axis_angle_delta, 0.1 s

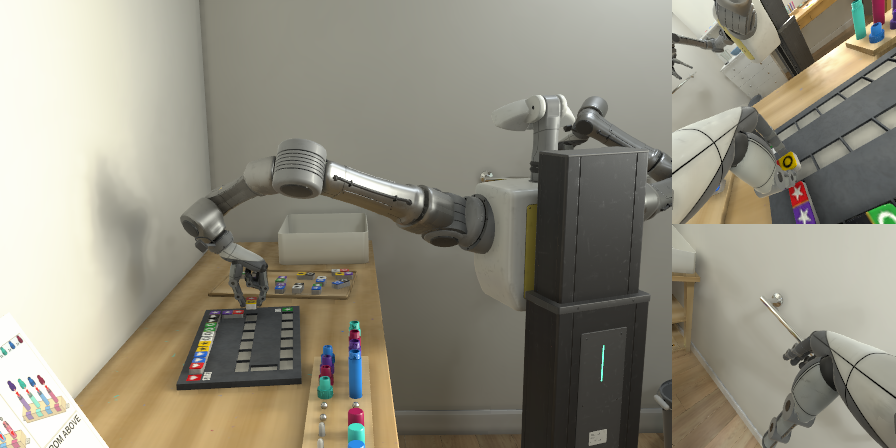R 547 -423 1061, 0 0 -100, 100 0 0, 104, tips 9 -10 133, 25 112 135, 7 113 135, -11 113 131. L 263 665 853, 1 0 -100, 19 98 0, 10, tips 15 -32 134, 16 -68 135, 7 -48 68, -11 -46 60. Base. Camera -1227 911 1349, 93 -29 -20, -30 -95 -2

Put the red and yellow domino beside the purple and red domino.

right position: 0.0 0.0 0.0
left position: -1.2 0.5 -1.0; rotation: 0.11 0.29 -0.95 3.2; gripper: 0.0; thumb: 0.0 -1.5 -0.4; index: 0.3 1.5 -0.5; middle: 0.0 0.0 0.0; ring: 0.0 0.1 0.1
base: 0.0 0.0 0.0
